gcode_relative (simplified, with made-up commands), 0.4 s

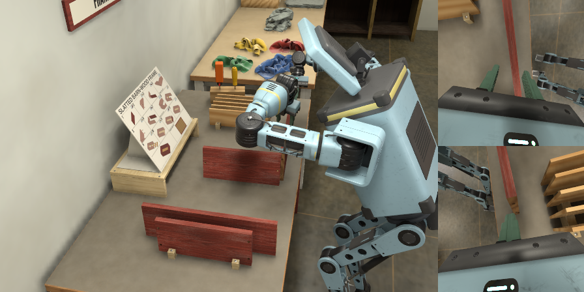R 485 -373 119, -18 61 -77, 96 28 0, 0. L 409 -55 185, 9 -27 -96, -99 5 -10, 50. Base. Camera -166 1460 1117, 43 -72 -55, -87 -49 -3

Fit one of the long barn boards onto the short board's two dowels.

T1 G91 G1 X0.0 Y0.0 Z0.0 A0.0 B0.0 C0.0 S0.1
T2 G91 G1 X-8.6 Y49.4 Z-2.4 A5.0 B-1.7 C-15.8 S49.9
